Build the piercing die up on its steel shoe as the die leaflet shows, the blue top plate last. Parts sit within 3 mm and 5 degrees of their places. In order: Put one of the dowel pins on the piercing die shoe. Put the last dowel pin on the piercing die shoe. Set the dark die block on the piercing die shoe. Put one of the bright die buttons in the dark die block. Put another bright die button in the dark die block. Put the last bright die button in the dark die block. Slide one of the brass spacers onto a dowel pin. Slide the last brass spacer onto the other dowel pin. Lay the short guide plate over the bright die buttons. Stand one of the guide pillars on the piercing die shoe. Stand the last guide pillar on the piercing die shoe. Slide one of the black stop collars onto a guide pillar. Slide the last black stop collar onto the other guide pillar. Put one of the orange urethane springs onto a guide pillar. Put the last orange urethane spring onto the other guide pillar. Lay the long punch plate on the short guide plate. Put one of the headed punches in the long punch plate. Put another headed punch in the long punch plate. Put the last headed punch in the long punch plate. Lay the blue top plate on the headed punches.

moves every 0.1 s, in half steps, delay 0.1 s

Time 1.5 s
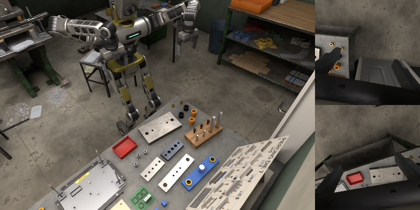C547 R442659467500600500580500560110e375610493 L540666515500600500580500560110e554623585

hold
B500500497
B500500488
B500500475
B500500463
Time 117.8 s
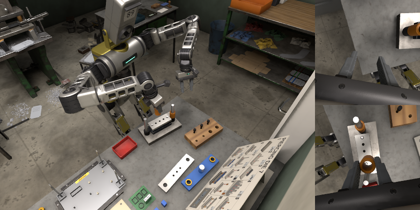C547 R490683416521596516560500420031e407637387 L537700466508597476404500471043e551639549

R441506482
R472526492
R492524496
hold
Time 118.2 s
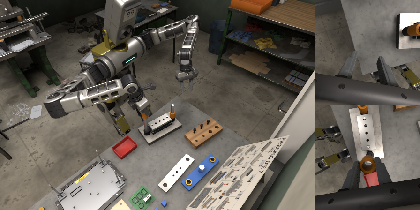C547 R480685413521597516560500420031e399641387 L537700466508597476404500471043e551639549

hold
hold
R500508500
R499514498
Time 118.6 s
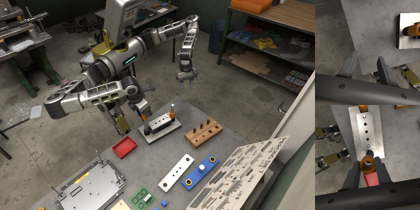C547 R479686413521597516560500420031e399641387 L537700466508597476404501471043e551639549

R499514498
R500510500
R500508500
R500508500
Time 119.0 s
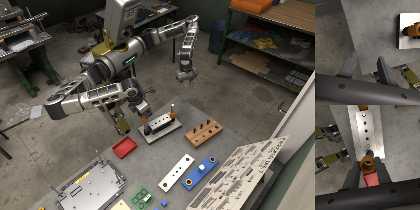C547 R479689413521597516560500420031e398642386 L537700466508597476404501471043e551639549

hold
hold
hold
R500516500
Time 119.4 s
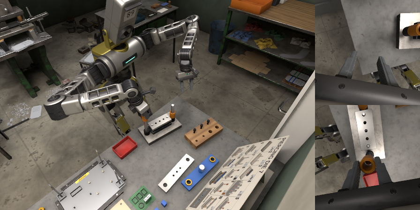C547 R479690413521597516560500420031e398642386 L537700466508597476404501471043e551639549

R500534500
R500546500e499508498
R502550499
R502550499
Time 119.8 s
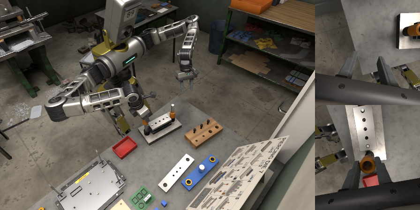C547 R479699413521597516560500420031e398645386 L537700466508597476404501471043e551639549

R500550500
R500550500
R499548498
R499534498
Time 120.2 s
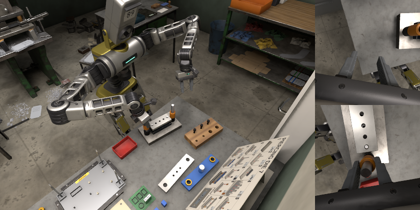C547 R479710413521597516560500420031e399648385 L537700466508597476404501471043e551639549

R500520500500500500512
hold
hold
hold
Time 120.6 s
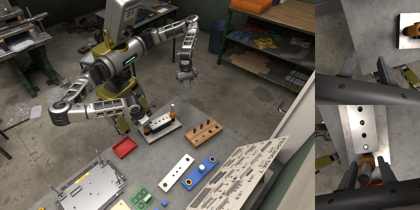C547 R479712413521597516560500420043e399649385 L537700466508597476404501471043e551639549

R500500500
hold
R500496500
R500478500
R500454500
R500426500e495470507
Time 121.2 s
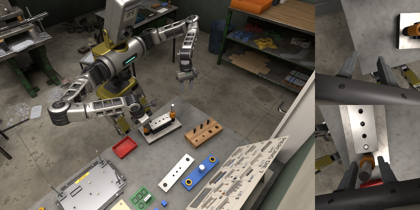C547 R479707413521597516560500420043e399648385 L537700466508597476404501471043e551639549

R502408496
R509410482498500501500
R519428466498498501500
R531474443497498503500
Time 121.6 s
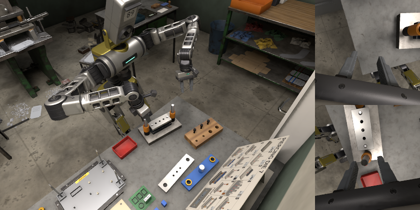C547 R481689409520597515560500420043e400641386 L537700466508597476404501471043e551639549

R539522425498498504500
R541550419497500505500
R540554423495500504500e543508495
R531544440
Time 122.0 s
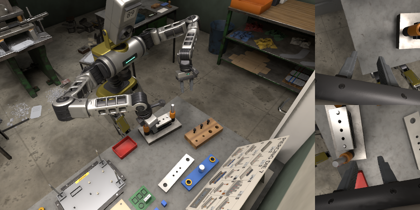C547 R490696392517598514561501421043e409643385 L537700466508597476404501471043e551639549

R522532458
R511518478498500501500
hold
R500500500
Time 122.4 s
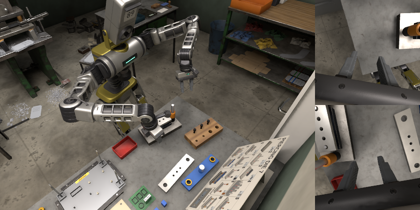C547 R493701387516598513561501421043e412644385 L537700466508597476404501471043e551639549

hold
B500500501
B500500511
B500500528
L501500502 B500500543
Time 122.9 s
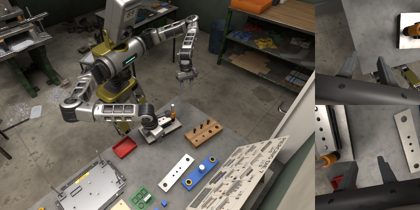C547 R495701388516598513563500422043e417644384 L538700468509597476405501468043e550639553

R504500502 L503500503 B500500548
B500500542
R500500500 B500500527
hold
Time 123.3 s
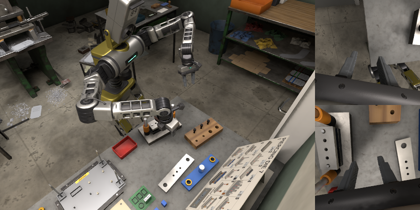C547 R511700397514598515572500431043e433644383 L543700483511597477410500456043e543639567

R496500498 L497500497
hold
hold
hold
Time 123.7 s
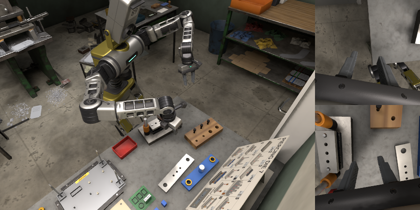C547 R511700397514598515573500431043e432644383 L543700483512597478410501456043e543639566

R502512480500500500519
R504528458
R507544434
R509552417
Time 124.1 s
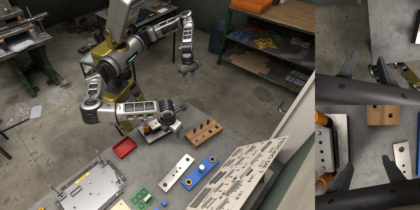C547 R512704391514598515573500431062e433647382 L543700483512597478410501456043e543639566

R511556410
R510558409
R511558410
R509554414
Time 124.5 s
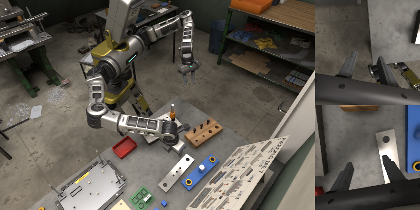C547 R514717372514598516573501431062e439654382 L543700483512597478410501456043e543639567

R508544431
R506530451
R505516475
hold
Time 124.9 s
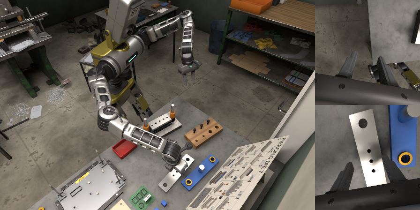C547 R515725358514598516573501431062e446659384 L543700483512597478410501456043e543639567

hold
hold
R502516499
R502532499
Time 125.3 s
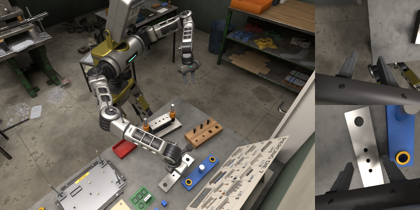C547 R516727358514598515573500431062e446660385 L543700483512597478410501456043e543639567

R500532500
R500520500
R500510500
hold
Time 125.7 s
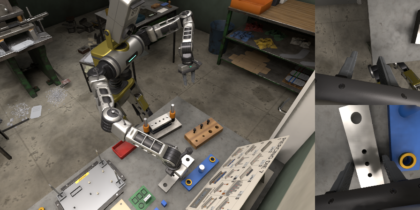C547 R516732358514598515573500431062e447663385 L543700483512597478410501456043e543639567

hold
R500498500499500498478
hold
hold
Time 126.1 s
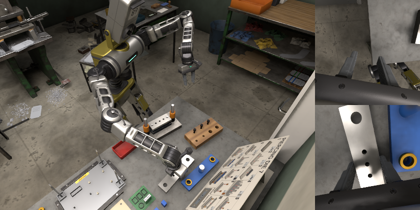C547 R516732358514598515573500431052e447662385 L543700483512597478410501456043e543639567

hold
R500496500
R500476503
R498452510
R495422528502504499500e467452491
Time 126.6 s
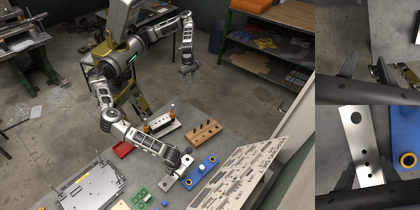C547 R515729359514598515573500431052e445660384 L543700482511597478410501456043e543639566

R487402550502506499500
R481410571502508499500
R475428583502508499500
R473438590502508499500
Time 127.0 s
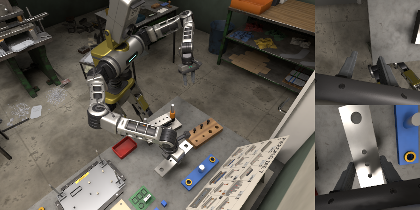C547 R511712372515598514568500427052e433650382 L543700483512597478410501456043e543639567

R475438591502508499500
R475438591502510499500
R473438590500510500500
R475438591502508499500
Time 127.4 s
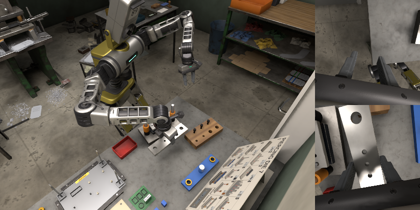C547 R505699394516598513562500422052e425646381 L543700483512597478410501456043e543639566

R475438591502508499500e484472506
R475438591502510499500e491470508
R475442591500510500500e496470508
R475456591500508500500e504474507
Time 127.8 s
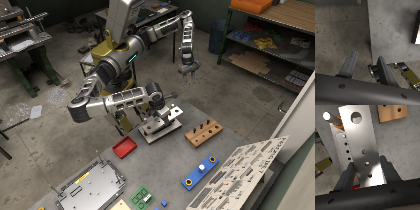C547 R500689411517598512557500418052e422640383 L543700483512597478410501456043e543639567

R477476585502508499500e506478508
R485504554e505492503
R495526522e504506499
R501522504e503508497
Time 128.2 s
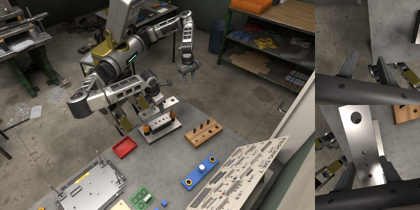C547 R496691424517598511554500416052e423638383 L543700483512597478410501456043e543639567

Re503502500
hold
hold
R500498500499502498500
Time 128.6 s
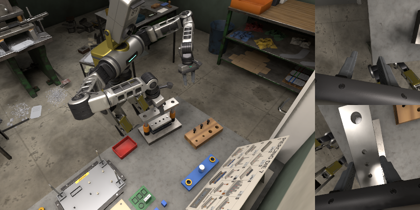C547 R497692424517598511554500416052e424639383 L543700483512597478410501456043e543639567

R498502501
R497504500
R498502501
R498502501
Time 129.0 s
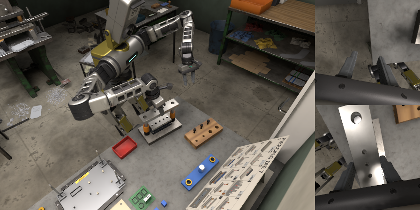C547 R497694424518598511553500415052e423640383 L543700483512597478410501456043e543639567

R498502501
R500500500
hold
hold
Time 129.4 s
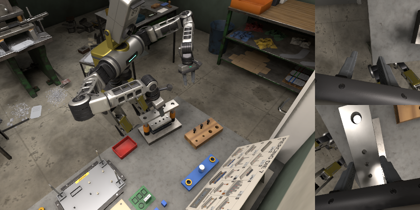C547 R497696424518598511553500415052e424640383 L543700483512597478410501456043e543639567

hold
R498510501
R500530500
R499542498
R499540498
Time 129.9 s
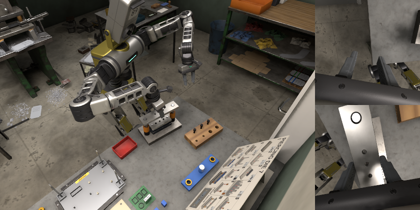C547 R497701424518598511553500415052e424643382 L543700483512597478410501456043e543639567

R498530501
R498522501500500500511
hold
hold
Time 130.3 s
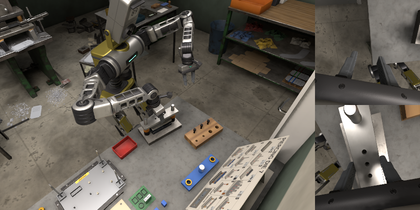C547 R497708424518598511553500415051e425645382 L543700483512597478410501456043e543639567

R500500500
hold
hold
hold
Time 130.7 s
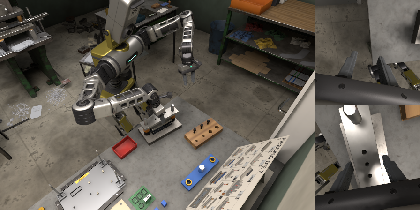C547 R497708423518598511553500415063e425645382 L543700483512597478410501456043e543639567

hold
R498496501e500490503
R502480499
R510462497
R534456490498502501500
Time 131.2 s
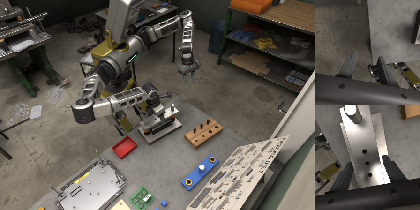C547 R497705423518598511553500415063e425642382 L543700483512597478410501456043e543639567

R561460483498504501476
R581480479500504503500
R589500475500506503500
R590512474498506501500e575498521
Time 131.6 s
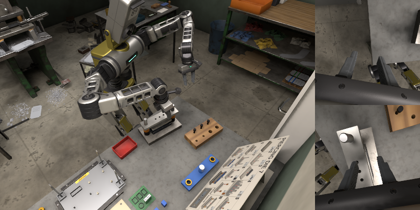C547 R511699420516598510551500414039e438640385 L543700483512597478410501456043e543639566

R592514476499506498500e576502525
R593516474499506498500e577506530
R590520474498504501500
R580534477498504501500
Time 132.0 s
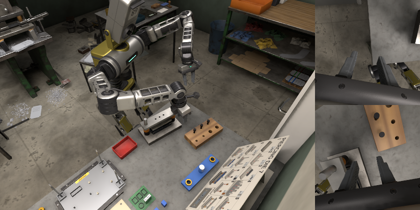C547 R533702413516598509547500412039e455641392 L543700483512597478410501456043e543639566

R567550481
R541552487499502498500
R516544494499502498500
R503526497
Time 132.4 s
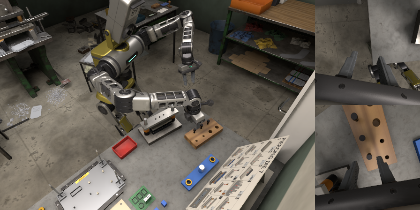C547 R543711411515598508545500411039e464647396 L543700483512597478410501456043e543639566

hold
hold
hold
R502516499
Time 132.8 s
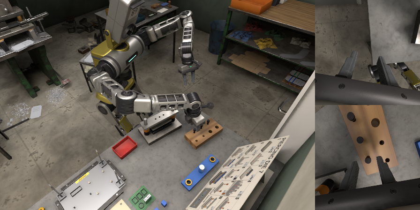C547 R543713411516598508545500411039e464648396 L543700483512597478410501456043e543639567

R503532500
R503532500
R500518500
R500508500
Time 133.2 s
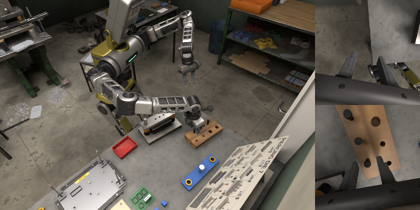C547 R543719411516598508545500411039e465650396 L543700483512597478410501456043e543639567

R500502500
hold
R500498500500500500468
hold
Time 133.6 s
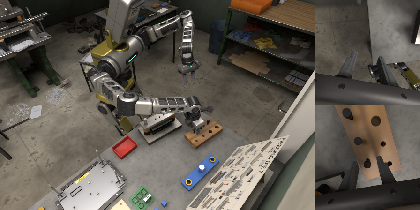C547 R543719411516598508545500411016e465651396 L543700483512597478410501456043e543639567

hold
R500500500
R500498500
R500482500
R500464500
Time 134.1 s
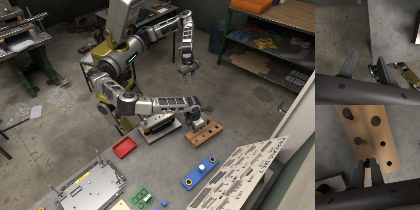C547 R543719411516598508545500411014e465650396 L543700483512597478410501456043e543639567

R500450500
R496442501
R481424503
R462414508
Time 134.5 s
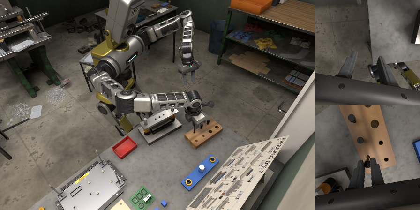C547 R543707411516598508545500411014e462644395 L543700483512597478410501456043e543639567

R435430513e442454478
R412454516
R399468519
R396476519
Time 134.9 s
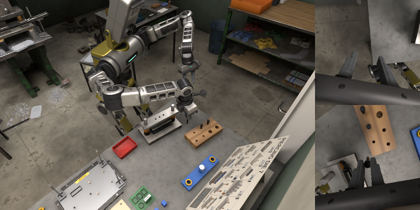C547 R527693414517598507545499411014e446636389 L543700483512597478410500456043e543639567

R394478520
R394478520
R396480519e415500485
R400486518
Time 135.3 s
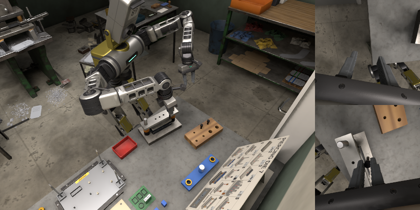C547 R505688418517598507545499411014e427636384 L543700483512597478410500456043e543639567

R431506514
R464526507
R488524502
hold
